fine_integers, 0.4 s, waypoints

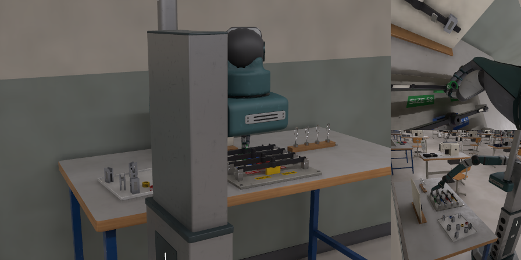R 464 610 78, -3 0 -100, 60 80 -2, 20, tips 15 28 124, 22 63 125, 4 63 125. Base. Camera -577 -1001 593, 44 87 -23, 89 -45 -1
46448,60987,7763,-9887,-29468,168,1977,1521,2836,12428,2155,6332,12548,402,6293,12523,0,0,0

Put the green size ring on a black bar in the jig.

46446,60986,7761,-9912,-29479,180,3833,1512,1933,12444,2156,7335,12504,399,7356,12529,-3,0,0
